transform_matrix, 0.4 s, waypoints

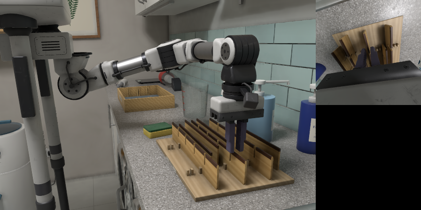R 607 -463 999, 0 1 -100, -100 2 0, 14. Base. Camera 290 -968 1248, 24 94 -24, 97 -26 -3
matrix: -0.022 -1.000 0.003 0.607 -1.000 0.022 0.010 -0.463 -0.010 -0.003 -1.000 0.999; gripper: 0.014
base: 0.000 0.000 0.000

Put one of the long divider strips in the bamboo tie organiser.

matrix: -0.023 -1.000 0.002 0.608 -1.000 0.023 0.008 -0.463 -0.008 -0.002 -1.000 0.972
base: -0.001 0.000 0.000
